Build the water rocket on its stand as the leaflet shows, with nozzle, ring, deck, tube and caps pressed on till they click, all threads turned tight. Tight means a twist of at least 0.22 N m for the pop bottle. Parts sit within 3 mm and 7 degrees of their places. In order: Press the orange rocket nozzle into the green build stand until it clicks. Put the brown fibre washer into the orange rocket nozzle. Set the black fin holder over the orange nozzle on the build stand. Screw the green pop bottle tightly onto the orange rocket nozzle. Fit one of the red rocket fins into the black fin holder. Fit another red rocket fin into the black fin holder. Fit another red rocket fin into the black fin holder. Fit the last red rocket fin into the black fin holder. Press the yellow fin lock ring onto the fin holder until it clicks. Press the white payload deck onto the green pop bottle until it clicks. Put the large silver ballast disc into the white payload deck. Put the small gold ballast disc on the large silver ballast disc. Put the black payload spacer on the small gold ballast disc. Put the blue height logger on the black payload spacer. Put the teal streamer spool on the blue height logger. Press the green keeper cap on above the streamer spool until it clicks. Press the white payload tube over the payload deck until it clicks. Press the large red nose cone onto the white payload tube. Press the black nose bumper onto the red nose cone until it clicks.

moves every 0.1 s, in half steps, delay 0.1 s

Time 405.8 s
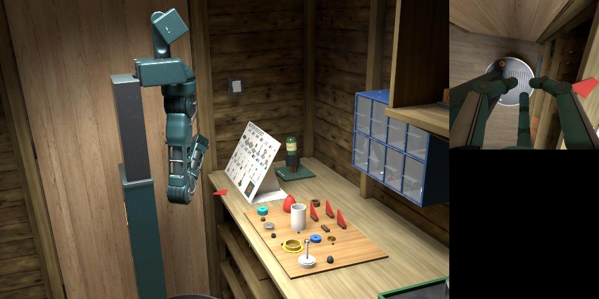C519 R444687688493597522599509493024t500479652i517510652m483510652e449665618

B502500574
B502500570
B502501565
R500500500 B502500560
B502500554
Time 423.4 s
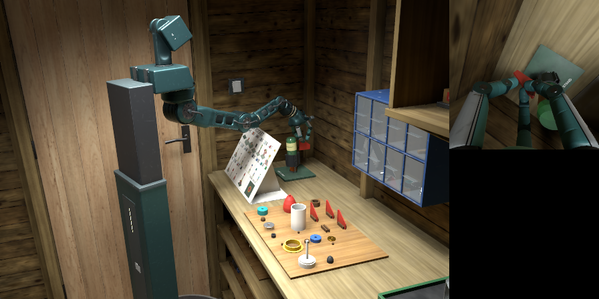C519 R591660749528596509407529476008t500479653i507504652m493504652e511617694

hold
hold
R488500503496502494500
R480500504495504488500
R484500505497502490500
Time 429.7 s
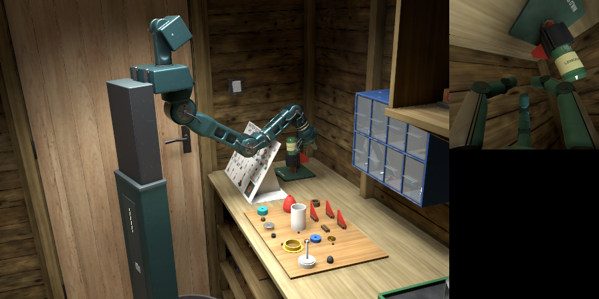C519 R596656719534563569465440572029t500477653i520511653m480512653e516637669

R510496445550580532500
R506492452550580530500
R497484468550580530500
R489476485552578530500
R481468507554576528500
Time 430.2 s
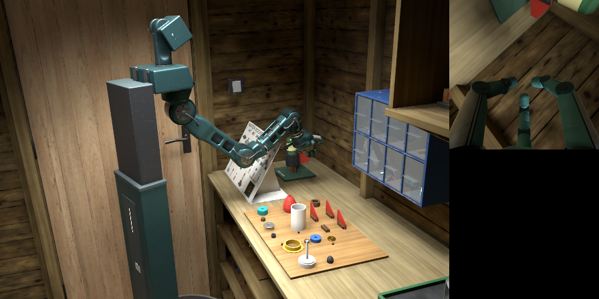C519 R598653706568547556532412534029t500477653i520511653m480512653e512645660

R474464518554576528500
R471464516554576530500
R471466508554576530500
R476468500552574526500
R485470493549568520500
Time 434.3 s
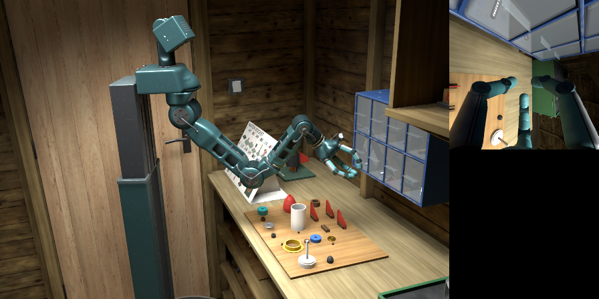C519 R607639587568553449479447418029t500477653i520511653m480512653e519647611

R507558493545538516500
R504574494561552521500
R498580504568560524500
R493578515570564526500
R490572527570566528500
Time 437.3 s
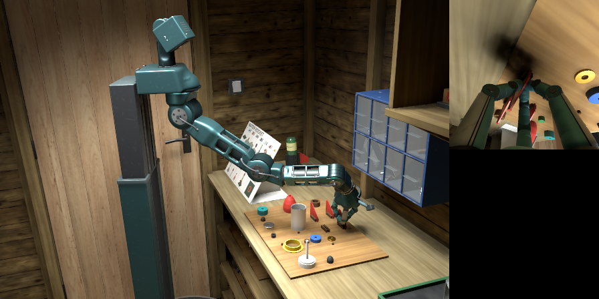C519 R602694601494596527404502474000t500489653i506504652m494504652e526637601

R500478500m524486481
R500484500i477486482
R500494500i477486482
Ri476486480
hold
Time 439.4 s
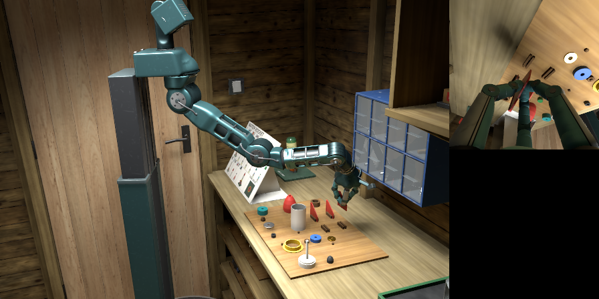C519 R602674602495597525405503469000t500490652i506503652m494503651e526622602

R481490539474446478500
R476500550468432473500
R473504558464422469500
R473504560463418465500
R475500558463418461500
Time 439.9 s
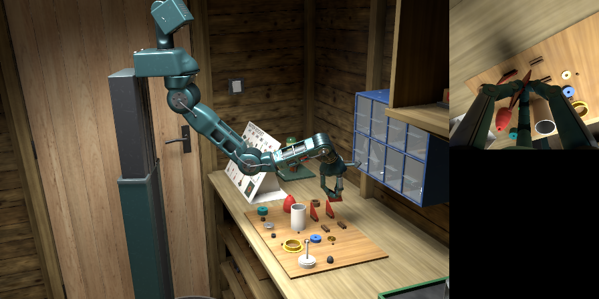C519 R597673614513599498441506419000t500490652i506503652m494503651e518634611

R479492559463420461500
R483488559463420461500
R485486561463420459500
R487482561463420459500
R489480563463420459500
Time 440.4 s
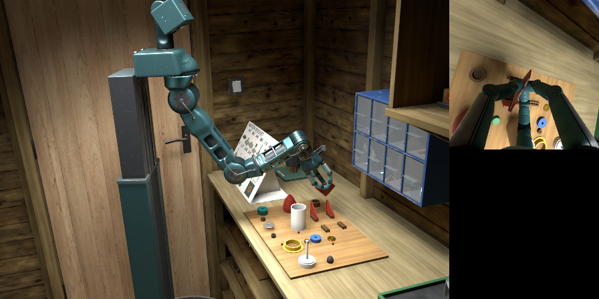C519 R593670631556582491512481403000t500490652i506503652m494503651e504646621

R493482564463420459500
R495484566463418459500
R495488564461418461500
R495498562461420463500
R497506560463418463500
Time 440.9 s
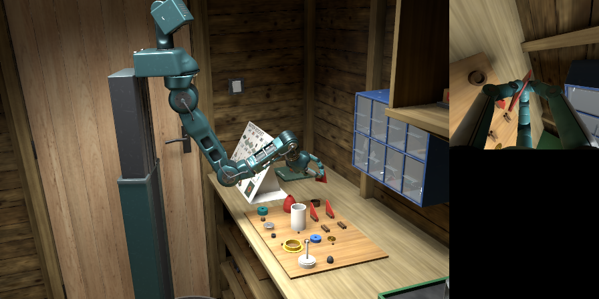C519 R591665649580556520557437448000t500490652i506503652m494503651e496650625

R499510562463416465500
R499510566463416465500
R496508574463416463500
R494506580465414463500
R489504581467414463500
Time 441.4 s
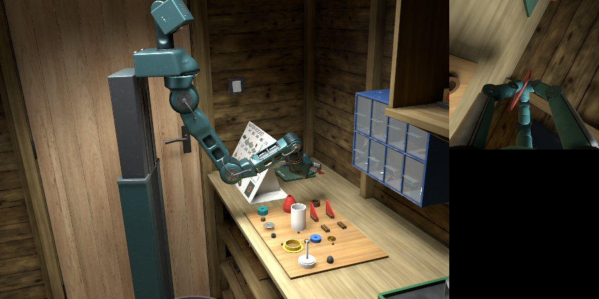C519 R590667669564545563543412520000t500490652i506503652m494503651e498649628

R487502583469416463500
R483500583469416463500
R483498581467414461500
R484496579467416459500
R484494577467418459500
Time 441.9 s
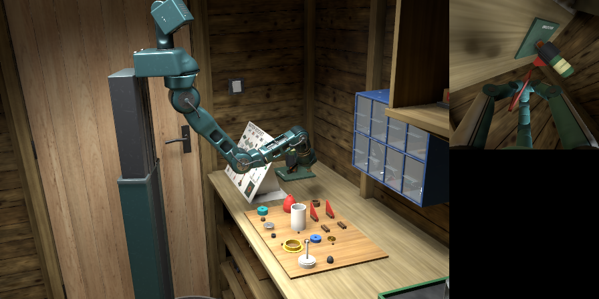C519 R585668692519553583477421556000t500490652i506503652m494503651e508642636

R486490575467418459500
R490486573467418457500
R492482574467420455500
R496478574468422453500
R500476574466422451500
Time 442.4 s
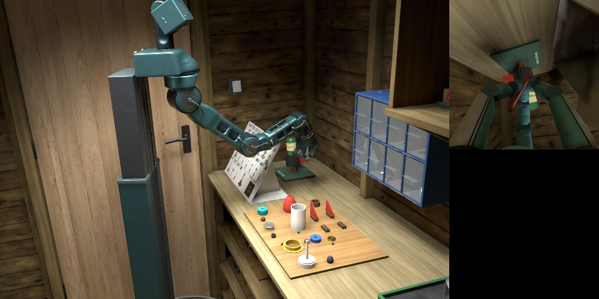C519 R581665712486577562414460531000t500490652i506503652m494503651e516630651

R502478570466426453500
R503486562471436458500
R504500548477448464500
R504516530484466475500
R501526516491484485500
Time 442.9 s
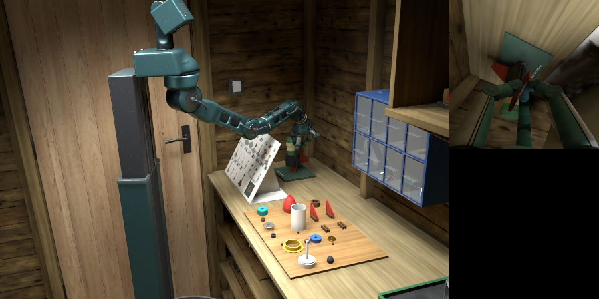C519 R582662728492595530402498478000t500490652i506503652m494503651e518617667

R500520506496494494500
hold
hold
hold
hold
R492500499503500490500
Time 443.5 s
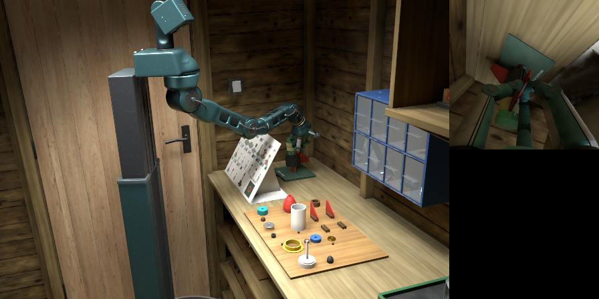C519 R582666730494596527404502474000t500490652i506503652m494503651e517617669

R486502501503500482500
R486502499503500488500
hold
R500500500
R502502500500500500500
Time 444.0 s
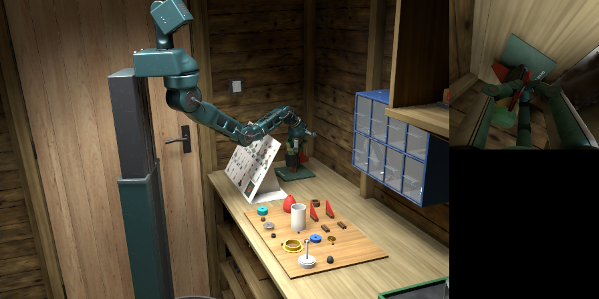C519 R580666729503596529404510474000t500490652i506503652m494503651e512624667

hold
R498502502
R498506502500500502500
R498508500
R500508500
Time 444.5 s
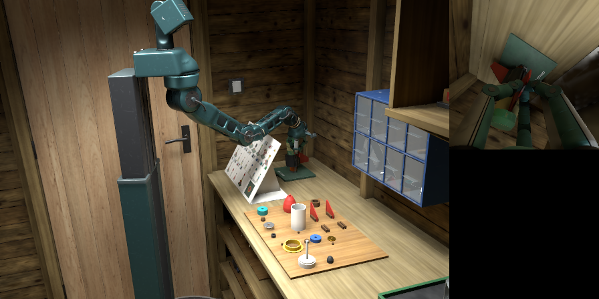C519 R580667730502596529404510474000t500490652i506503652m494503651e512624667

R502512500
R500514500
R500510498
hold
hold
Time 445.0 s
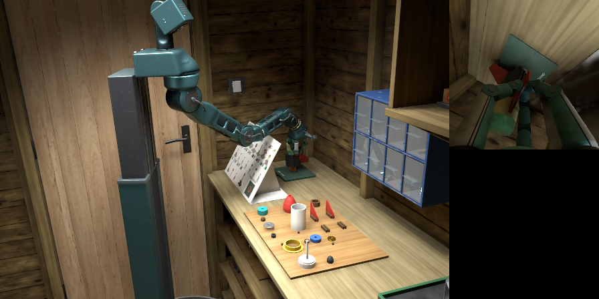C519 R581669730502596529404510474000t500490652i506503651m495503651e512624667

hold
R498496502
R498486502
R498488502
hold
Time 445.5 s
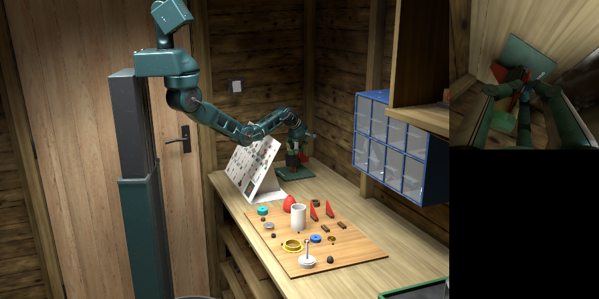C519 R580667730502596529404510474000t500490652i506503651m495503651e512624667

R500498498
hold
hold
hold
R500502502
R500504500498502500500
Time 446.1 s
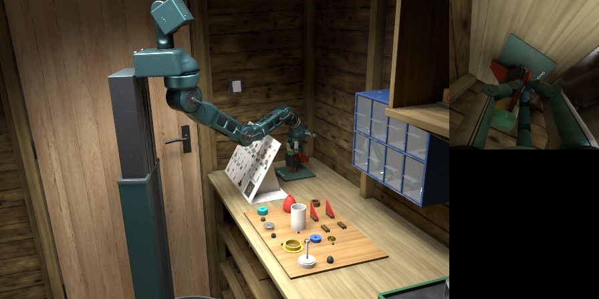C519 R580667730502596529404510474000t500490652i506503651m495503651e512624667

R500508500
R500512500
R500510498
R500506498
hold
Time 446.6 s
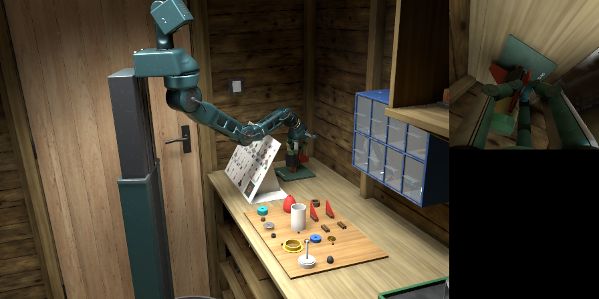C519 R580669730502596528404510475000t500490652i506503651m495503651e512624667

hold
R500496502
R498488504
hold
R500498500
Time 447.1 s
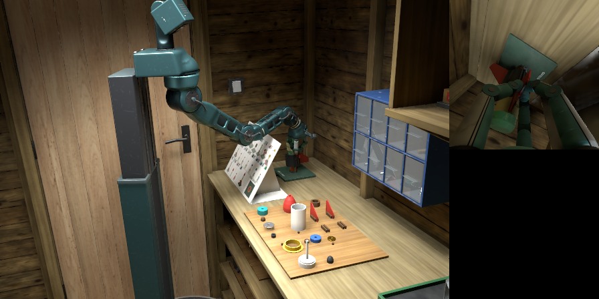C519 R580667730502596528404510475000t500490652i506503651m495503651e512624667

R500508498
R502512498
R500510498
R500504500
hold
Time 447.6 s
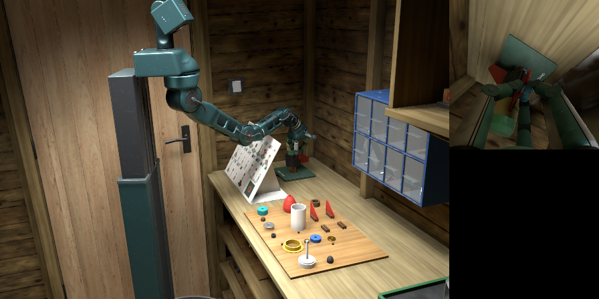C519 R580669730502596528404509475000t500490652i506503651m495503651e512624667

hold
R502518500
R502538500
R502548498
R504548498
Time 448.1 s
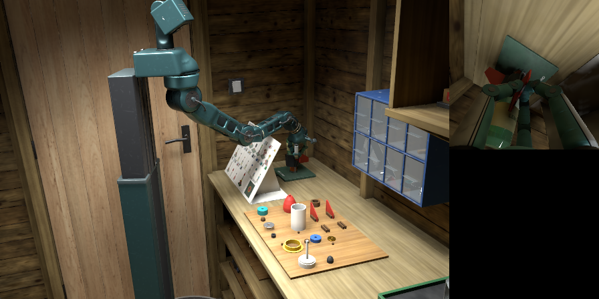C519 R581675730502596528404509475000t500490652i506503651m495503651e512624667

R502538498
R500522500
R500510500
hold
hold
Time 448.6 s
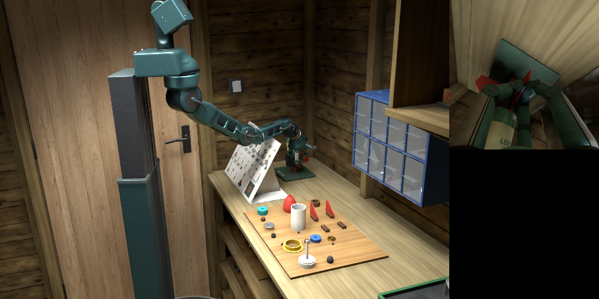C519 R581682730502596528404509475000t500490652i506503651m495503651e512624667

Rt500517491i481489487m518489487
R500498500t500506497i493496496m507496496
Rt500499500i501500500m499500500
Rt500499500
Rt500499499i501501499m499501499
Rt500499499i502501499m498501499
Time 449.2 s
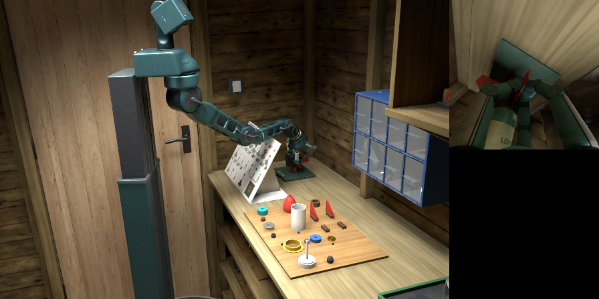C519 R581682730502596528404509475003t500487653i507504652m493504652e512624667

Rt500496499i505503500m495503500
R500496500t500496500i505503501m493504501
R500486500m495503501e500484500
R500476500t500500501i503501500e500472500
R500474500t500501500i502501500e500470500
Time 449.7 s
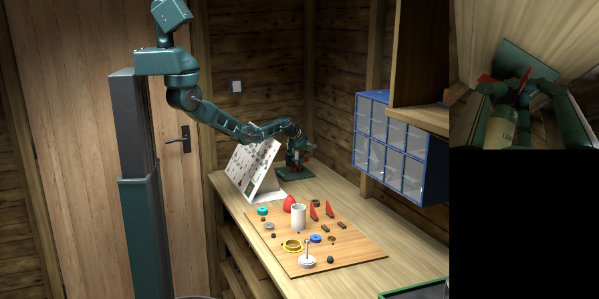C519 R581680730502596528404510475015t500482652i513507652m486508652e512623667

R500484500e500482500
R500494500
hold
hold
R500496500t500499500i501501500m499501500
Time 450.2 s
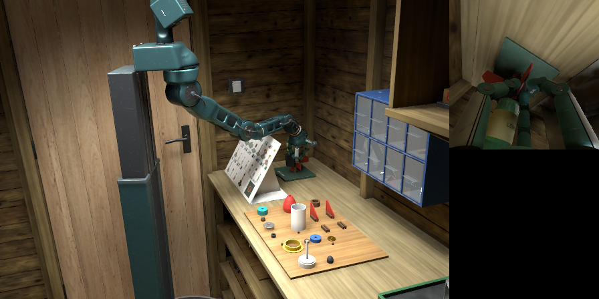C519 R581677730502596528404509475016t500484652i514508652m486508652e512619667

R500478500t500493500i506503500m494503500
R500460498
R501456492500502502500
R505464482500506504500
R513480457499518510500
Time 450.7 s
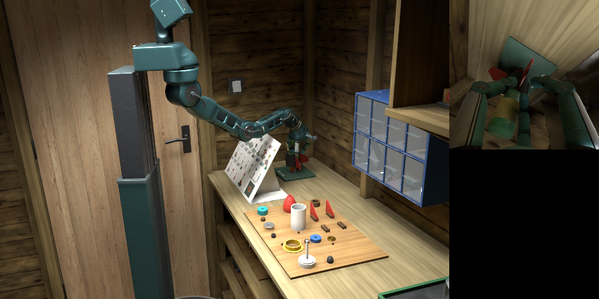C519 R581669729502596528403509476028t500477652i519511652m481511652e512619667

R520498427497530518500
R526514400496542522500
R527522384498550526500
R522524373498556526500
R518522373496558526500
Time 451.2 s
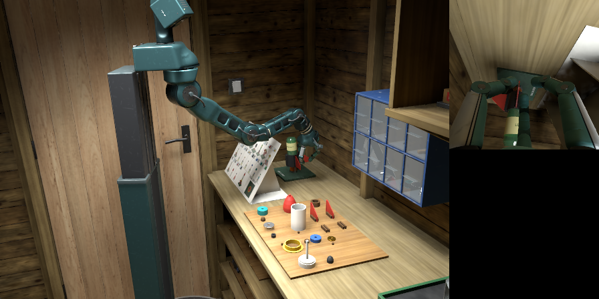C519 R587671704493596527401490512029t500477652i520511652m480511652e516621659

R512522373496562524500
R508518372496564522500
R502516372496564522500
R496516369496566522500
R490516371494570522500
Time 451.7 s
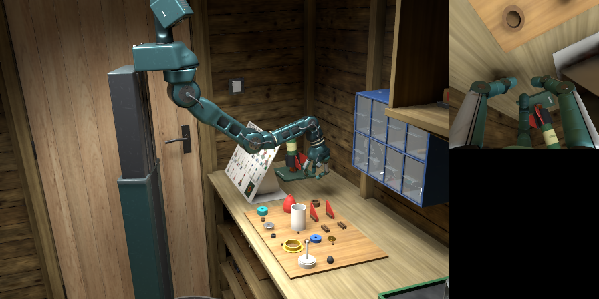C519 R589676669490595531430471566029t500477652i520511652m480511652e520624644

R486514372494570520500
R478512374493570517500
R472512375491572517500
R469512385491568517500
R468514399491560515500
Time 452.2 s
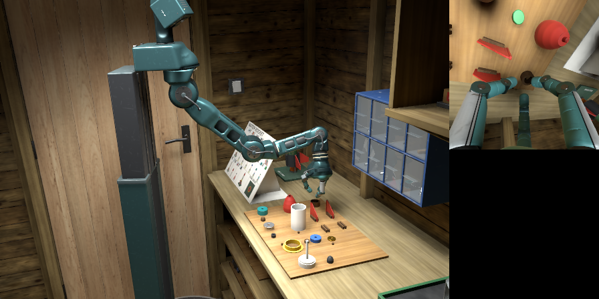C519 R584680633495595531494469595029t500477652i520511652m480511652e520627629

R476520430493544509500
R485524461496524506500
R493516483498510504500
hold
hold
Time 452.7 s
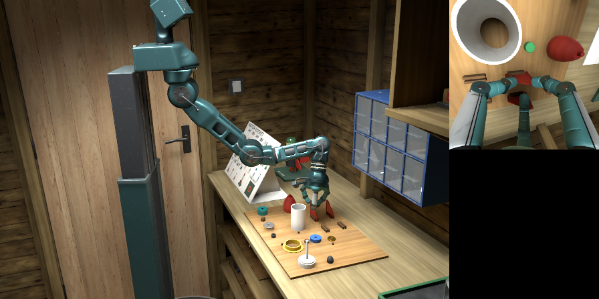C519 R579684620497596528524473593029t500477652i520511652m480511652e519629622

hold
hold
R502512494500504500500t500505500i496498500m503498500
R503524490500508500500
R503532492t500505500i496498500m503498500
R502536496t500505500i496498500m504498500
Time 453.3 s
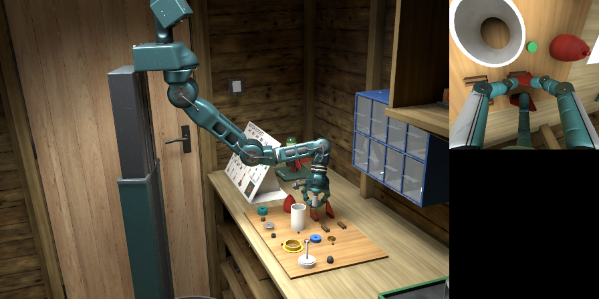C519 R579687619497596528526474593023t500480652i517510652m482510652e519629621

R500532500t500505500i496498500
R498524502t500505500i496498500m504498500
R498512502t500505500i496498500m504498500
R500504500t500505500i496498500m504498500
Rt500505500i496498500m504498500
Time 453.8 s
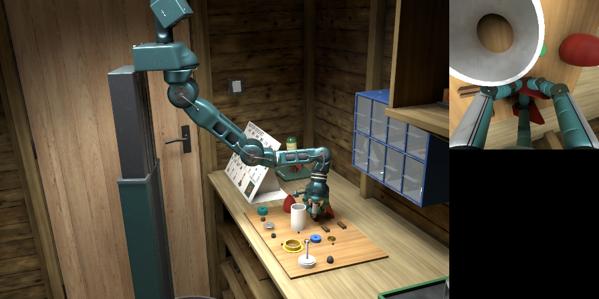C519 R579694618498596528527473593011t500488652i512507652m487507652e520628621

Rt500505500i496497500m504498500
Rt500505500i496497500m499500500
Ri495497500
R500496502t500506496i494497496m507496496
R502480500t500513492i485491489m518490490
